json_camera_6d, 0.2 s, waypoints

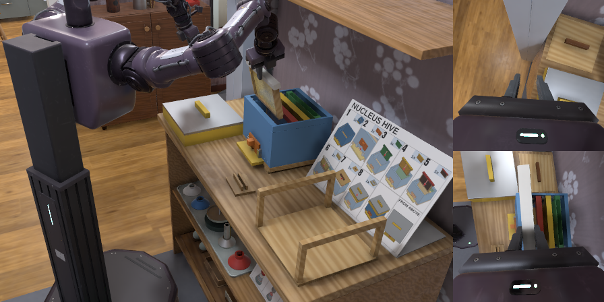R 122 -249 1480, 4 49 87, 92 -37 16, 23. L -127 -425 1932, 32 66 68, 57 44 -69, 34. Base. Camera 900, 1 -85 -53
{"right": {"position": [0.122, -0.249, 1.480], "rotation": [-0.401, -0.791, 0.462, 0.915, -0.370, 0.160], "gripper": 0.023}, "left": {"position": [-0.127, -0.425, 1.932], "rotation": [0.757, -0.609, 0.235, 0.570, 0.440, -0.694], "gripper": 0.034}, "base": [0.000, 0.000, 0.000]}

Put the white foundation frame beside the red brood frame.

{"right": {"position": [0.135, -0.225, 1.501], "rotation": [-0.384, -0.799, 0.464, 0.923, -0.331, 0.194], "gripper": 0.000}, "left": {"position": [-0.126, -0.425, 1.932], "rotation": [0.757, -0.609, 0.235, 0.570, 0.441, -0.693], "gripper": 0.034}, "base": [0.000, 0.000, 0.000]}
